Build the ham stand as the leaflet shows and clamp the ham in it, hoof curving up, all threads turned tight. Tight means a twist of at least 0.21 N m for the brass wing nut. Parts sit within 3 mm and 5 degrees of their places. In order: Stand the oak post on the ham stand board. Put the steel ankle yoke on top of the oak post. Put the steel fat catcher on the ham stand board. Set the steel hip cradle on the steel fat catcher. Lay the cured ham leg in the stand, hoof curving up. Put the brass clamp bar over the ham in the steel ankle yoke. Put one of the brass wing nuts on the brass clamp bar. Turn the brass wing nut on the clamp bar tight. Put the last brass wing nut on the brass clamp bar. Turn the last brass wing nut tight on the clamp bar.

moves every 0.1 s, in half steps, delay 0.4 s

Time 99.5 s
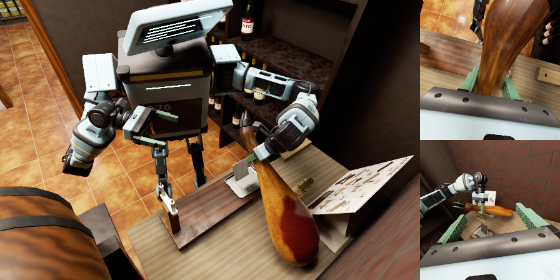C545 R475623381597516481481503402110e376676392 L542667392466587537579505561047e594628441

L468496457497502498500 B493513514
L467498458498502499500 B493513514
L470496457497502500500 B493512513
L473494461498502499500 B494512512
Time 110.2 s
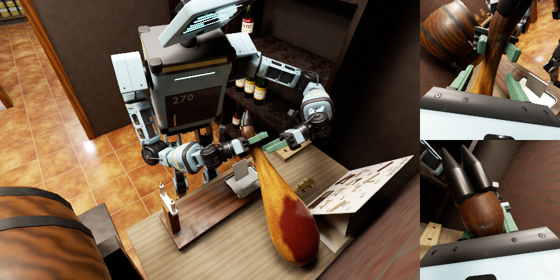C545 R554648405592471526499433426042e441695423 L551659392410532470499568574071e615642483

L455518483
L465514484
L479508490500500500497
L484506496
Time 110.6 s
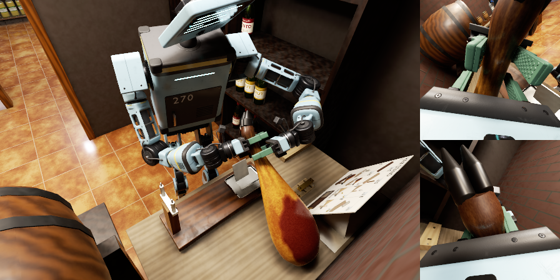C545 R554648405592470526499433426042e441694423 L537664387410531469499568573066e612646476

L486504497500502503460
L486504497500504503460
L486504497500504503460e496498490
L487506498501504501490e496498490
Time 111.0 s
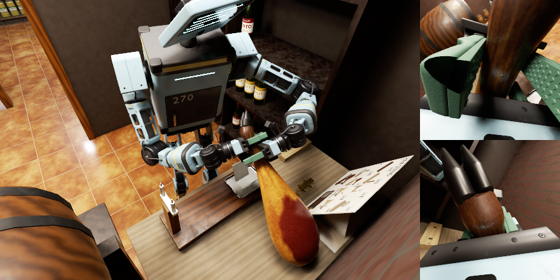C545 R553648405592470527500433426042e440695423 L532666385411532468498568573063e611646474

L487506498501504501490
L487506498500504503490
hold
hold
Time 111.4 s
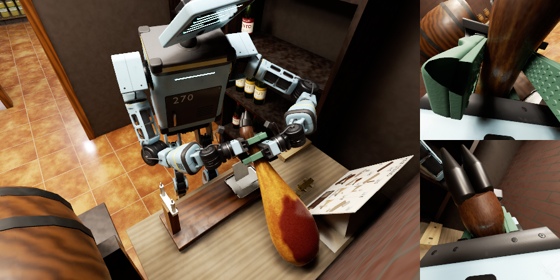C545 R553648405592470527500433426042e440695423 L532666385411532467498568573043e611645474

R509494494
hold
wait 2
R520474483508502506500 L493486490507504507500
R531452469515502510500 L499466482514504511500
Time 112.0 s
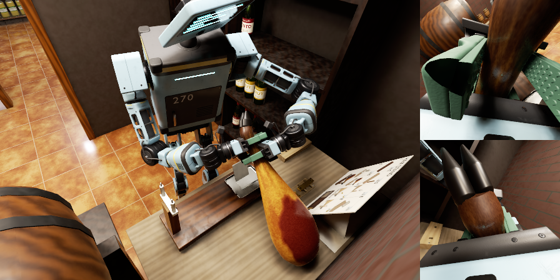C545 R553648405592471527500432426042e440695423 L532666385411532467498568573043e611646474

R539436462521502516500e532452444 L500450477521504516500
R540428464525502517500e535442441 L497444480524504519500
R541422465527502519500 L495438483527504521500
R541420465529502522500 L492436483528504520500
R541424465531502520500 L490440484528502520500
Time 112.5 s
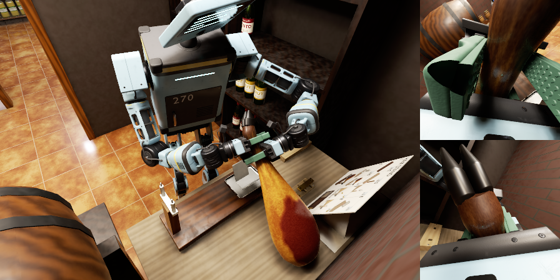C545 R557642399593474525504438421042e443690416 L536660380409529470495563578043e610644471

R543430466531500520500 L489444486529502522500
R544436465531500520500 L487450484529502522500
R544442465532500522500 L485454484531500520500
R544454465532500522500 L483464483532500522500
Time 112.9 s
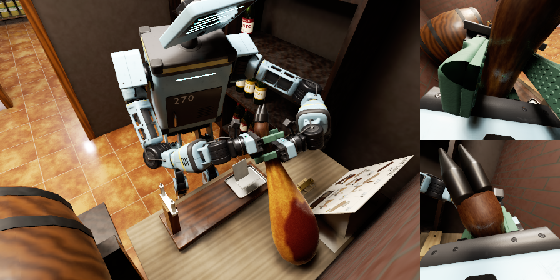C545 R565631389596482520509453412042e450677405 L541647374405522476489547587043e607640464

R547466462532500522500 L486474480532500522500
R551466461534498520500 L487472479534500520500
R547458465535498522500 L483462483535500522500e487486479
R537444481530498519500 L475450494530498519500
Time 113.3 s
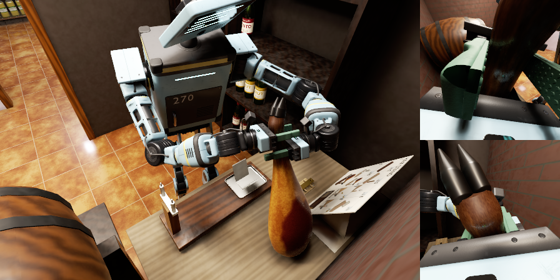C545 R570622382598490516513468406042e456663398 L544637370403514480485532593043e603637457

R527434496520496512500 L470444504520498512500
R521422507513496507500 L466434511
R514422517507496504490 L467434515503500503490
R508438526500496503490 L474450508499496499490
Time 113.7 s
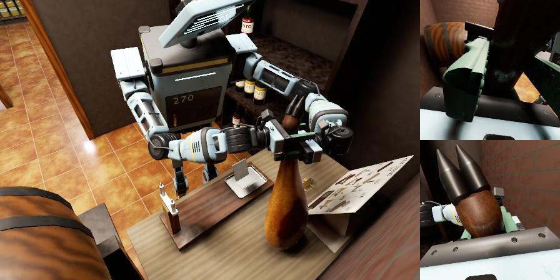C545 R578616373599500515515487402043e462651395 L550629364402505481482513598043e600633452

R513460521494498500490 L483476500496498493490
R515476516 L484494496
L482492498499502496500
R508468523499500501500
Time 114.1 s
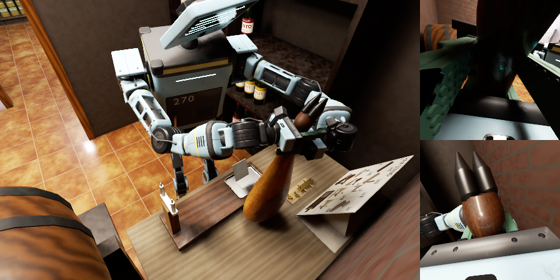C545 R579607372599502517517496402042e465641395 L548619366402501481481505598042e601631453

hold
hold
hold
hold
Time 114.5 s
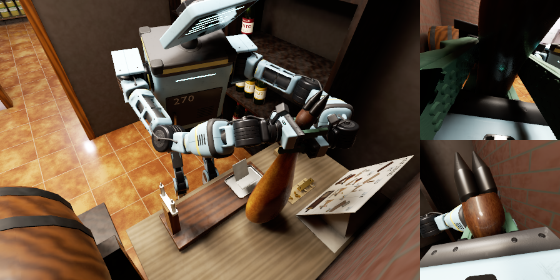C545 R580608370599501516516493402042e465642395 L550621364402502480480506598041e601630453

R513446521499498501500 L477462505499502496500
R515422527501496504500 L479438510500502497500
R514402537 L477416520501502499500
R512404547501496504500 L473416529
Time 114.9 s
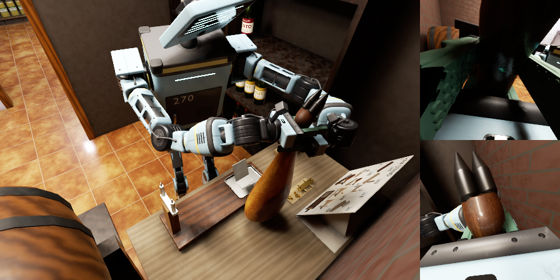C545 R580608371599502516516494402042e465642395 L549620364402501480480505598041e601631453

R511406557501498504500 L471420539501502499500
R509408564501498504500e520440512 L468422548e517462523
R506414572 L464428555e520462528
R501420581 L460436562
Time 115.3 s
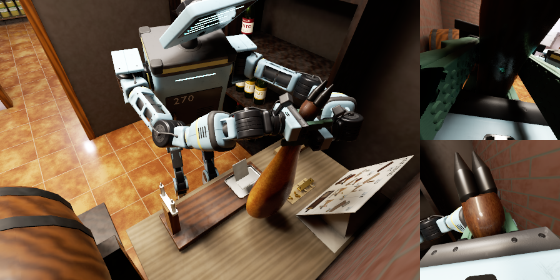C545 R581598372599502517517496402042e467633394 L550610366402501479479504598041e602626454

R495434586 L453450569500504494500
R491442588500498503500 L447460574
R486456592 L443474579
R485468593 L440486579
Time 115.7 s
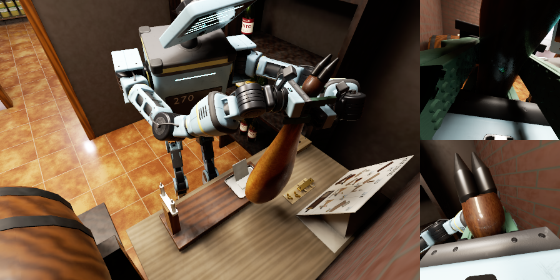C545 R580585381599503517517497401042e467628394 L549597375403499478478503597041e608621462

R491480593 L445500579
R500488592 L455508577e517494545
R515500586 L471520573e515496547
R529508581 L484530569e512502547
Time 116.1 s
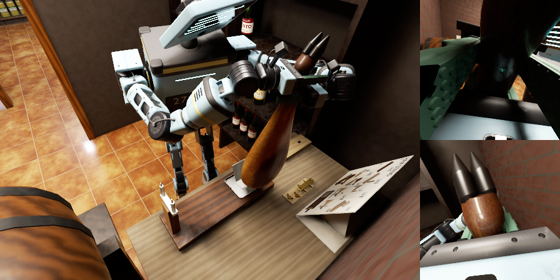C545 R576580396599503516516498401042e463629391 L545591389403498477477502597041e614621474

R540516573 L495536561e509506544
R546514564 L499536554e507504538
R542510554 L497530542
R535502544 L488522534
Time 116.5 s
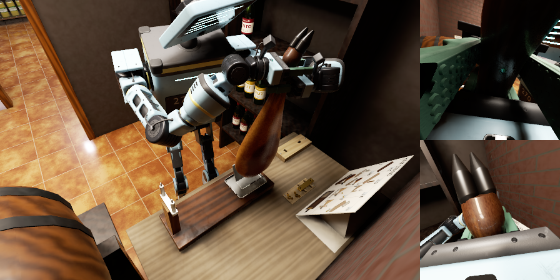C545 R574584410599503516516498401042e464634392 L543595403403497476476502597041e618624488

R524488533e523470512 L476506521500508494500
hold
hold
hold
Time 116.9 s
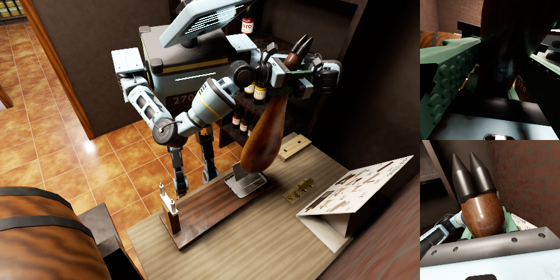C545 R581593420599503516516498401042e468639396 L551605413403498476476502597041e620626499

hold
hold
hold
L466492508
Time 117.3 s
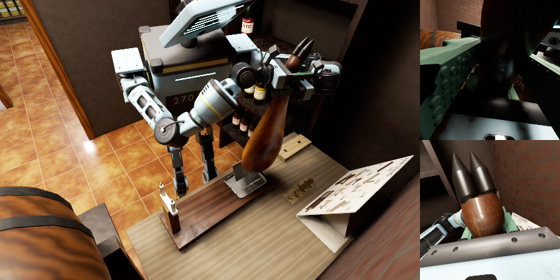C545 R582594420599504516516498401042e468638396 L551605413403497477477502597041e620627500

hold
hold
R510476521499490501500 L463496502501502493500
R505482523499486501500 L462500498501496493500
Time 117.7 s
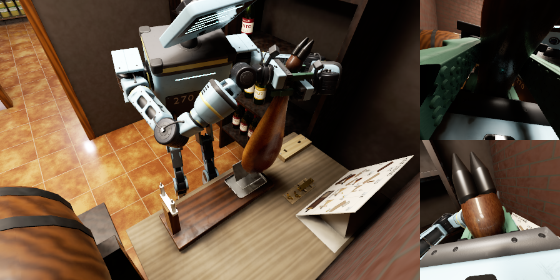C545 R582594421599504516516498401042e468638396 L551605414403498477477502597041e620627500

R504486524500484503500 L462504495501494493500
R505486523500484503500 L463504497503494494500
R510490521 L465500501
R515496519500492500500 L467496504503504492500
R518502516 L470502504
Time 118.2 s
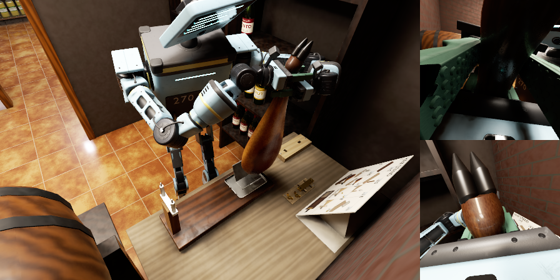C545 R581596421597504522522498403042e466639395 L550607412404497471471503596041e620627501

R521510516 L473508501501504493500
R521512513499494501500 L475510500
R520508514 L473508498
R517504514499496501500 L472504500
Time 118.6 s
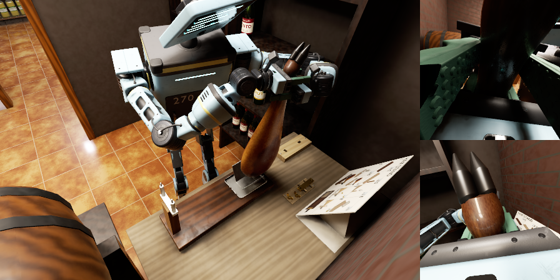C545 R580598421596504526526499403042e466641395 L550609411405498468468502595041e620628503

hold
L473504498503504494500
hold
hold
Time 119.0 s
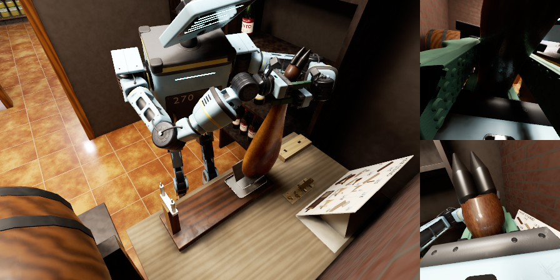C545 R581601421596504528528499404042e466642396 L551612410405498467467502595041e620628503

R514504509 L480504500
R510504504 L492504500
R507502501 L497504500
R503502500 L503504500501504493521
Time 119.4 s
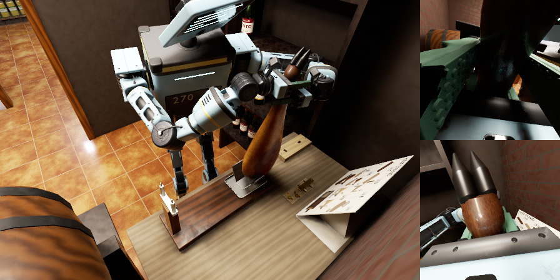C545 R581601421596504528528499404042e466642395 L551612410405498467467502595041e620629502

hold
hold
hold
L501496501501500499500
L507500501499492504500
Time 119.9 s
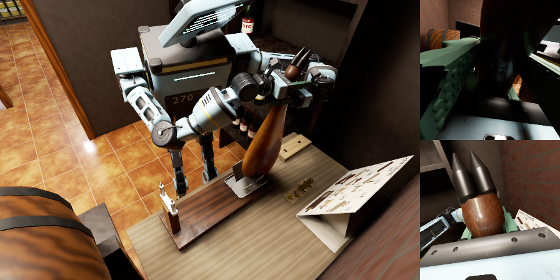C545 R582601420596504528528499404042e466642395 L552613410405499468468502595057e620629502

L516506502494482508500
L524516502493478513500
L524524502493476515500
L521528499494478514500
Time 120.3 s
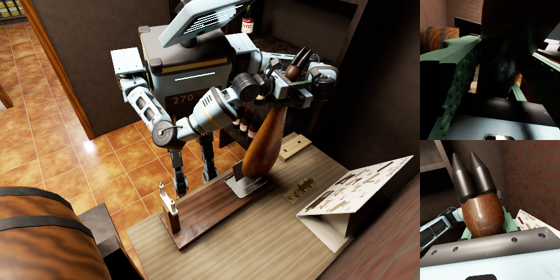C545 R582601421596504529529499404042e466641396 L552613410405500468468502595062e620629503

L517524500494482511500
L511514500
hold
hold
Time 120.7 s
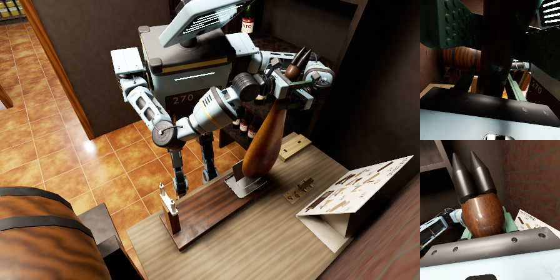C545 R582601421596504529529499404042e466641396 L557618410413489453452502588062e620630513

L499498499500500500460
L499498501500500500460
L499500501500500500460
L503500497500498500460
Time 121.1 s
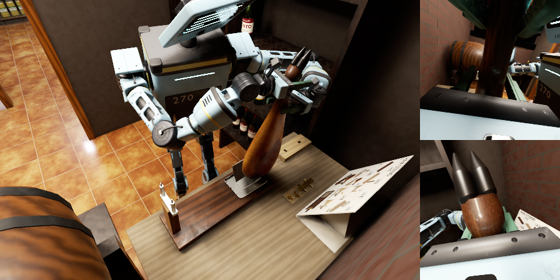C545 R582601421596504529529499404042e466641396 L559620410416485448447502585062e620631515

L503500497500500500490
L503500497500500500490
L501500499500498500490
hold
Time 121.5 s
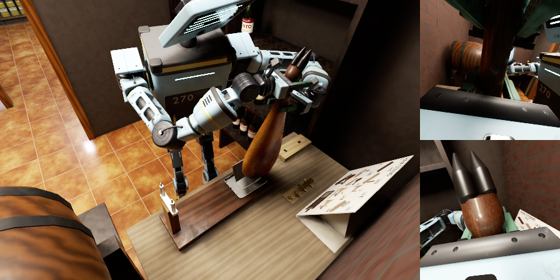C545 R582601421596504529529499404042e466641396 L559620410416485448447502585046e620631515

hold
hold
L503500497500500500500
hold
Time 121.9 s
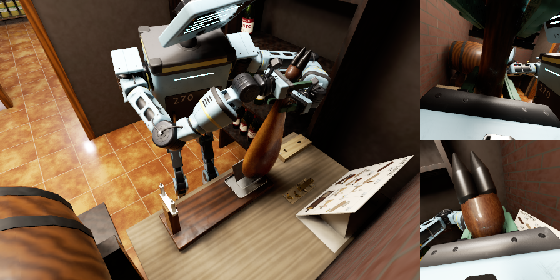C545 R582601421596504529529499404042e466641396 L559620410416485448447502585046e620631515

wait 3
Le500508500
Le499518499
L501500499e497526497
Le496528499
Le496530496
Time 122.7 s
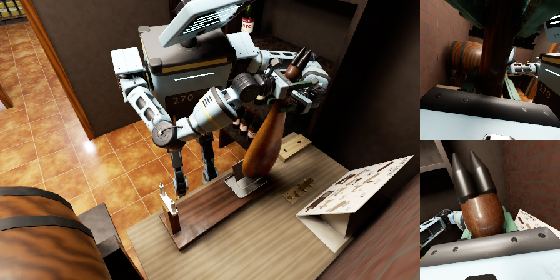C545 R582601420596504529529499404042e466642396 L559620410416485448447502585046e620631515

Le496532496
Le494536494
Le492540494
Le489544491
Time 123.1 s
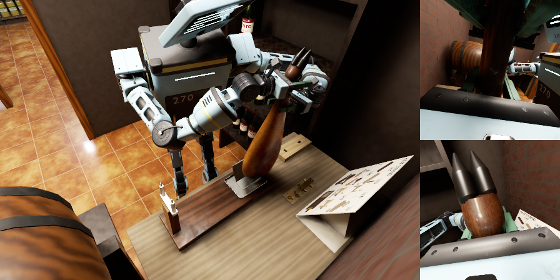C545 R582601421596504529529499404042e466641396 L559620410416485448447502585046e619637515

Le487548490
Le486552486
L501500496499500499500e483556483
Le479558479
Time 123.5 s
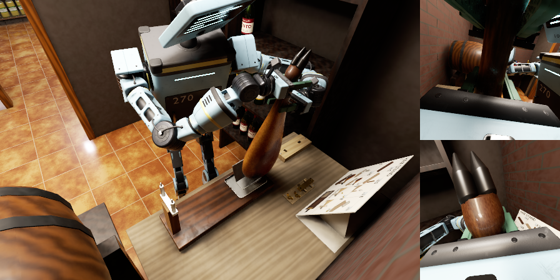C545 R582601421596504529529499404042e466642396 L559620411416485448447502585046e617645514

Le475560477
L503498497e472562474
Le468564470
L504498496497498500500e464564466
